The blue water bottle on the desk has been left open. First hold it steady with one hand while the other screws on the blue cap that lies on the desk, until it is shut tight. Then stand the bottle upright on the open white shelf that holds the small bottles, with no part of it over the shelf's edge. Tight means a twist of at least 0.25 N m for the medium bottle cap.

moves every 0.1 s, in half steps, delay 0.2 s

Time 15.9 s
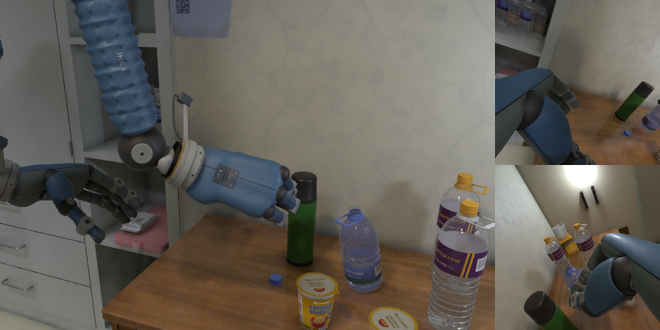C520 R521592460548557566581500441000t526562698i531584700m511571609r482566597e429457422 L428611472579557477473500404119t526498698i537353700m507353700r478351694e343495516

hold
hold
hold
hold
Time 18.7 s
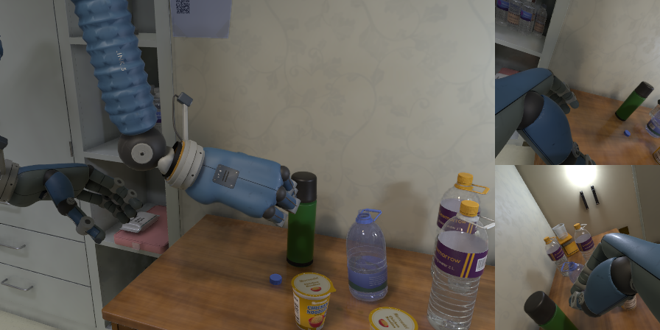C520 R521592460548557566581500441000t526562698i531584700m511571609r482566597e429457422 L428611472579557477473500404119t526498698i537353700m507353700r478351694e343495516

hold
hold
hold
hold
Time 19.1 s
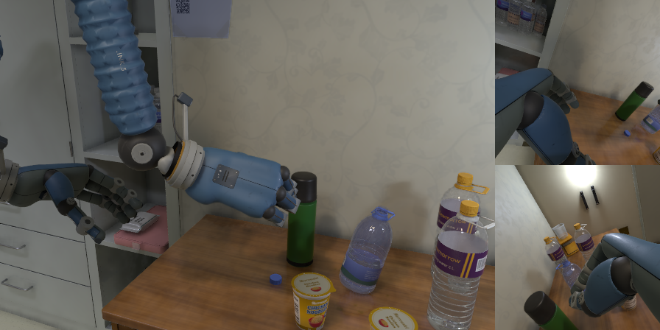C520 R521592460548557566581500441000t526562698i531584700m511571609r482566597e429457422 L428611472579557477473500404119t526498698i537353700m507353700r478351694e343495516

hold
hold
hold
hold
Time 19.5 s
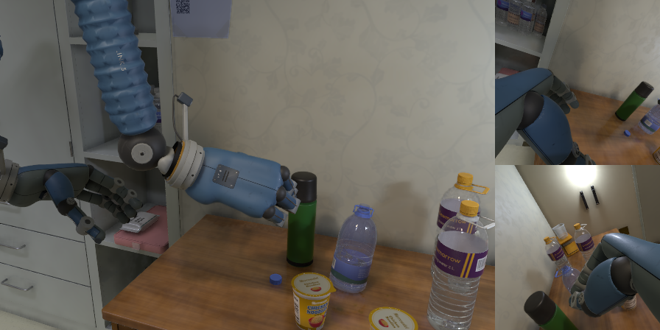C520 R521592460548557566581500441000t526562698i531584700m511571609r482566597e429457422 L428611472579557477473500404119t526498698i537353700m507353700r478351694e343495516

hold
hold
hold
hold
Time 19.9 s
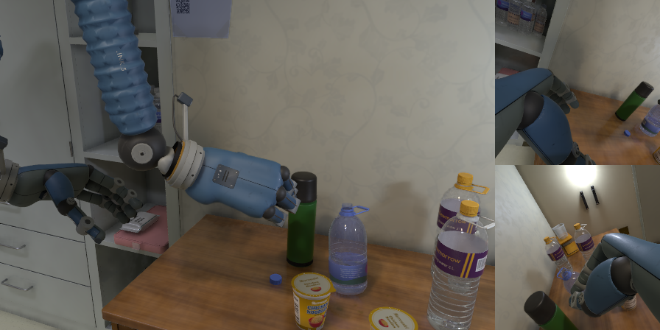C520 R521592460548557566581500441000t526562698i531584700m511571609r482566597e429457422 L428611472579557477473500404119t526498698i537353700m507353700r478351694e343495516

Ri501499499
hold
Rt500502499
hold
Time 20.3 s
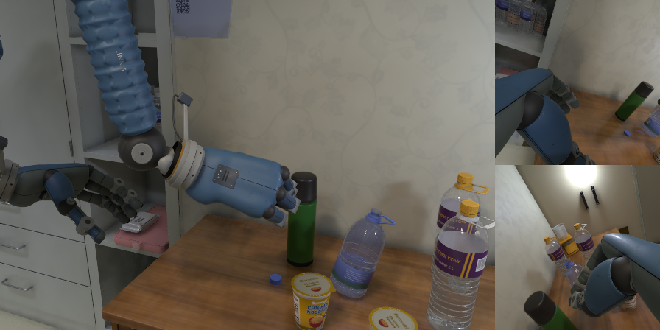C520 R521592460548557566581500441000t526562698i531584700m511571609r482566597e429457422 L428611472579557477473500404119t526498698i537353700m507353700r478351694e343495516

Rt500501499
hold
hold
Ri500497500
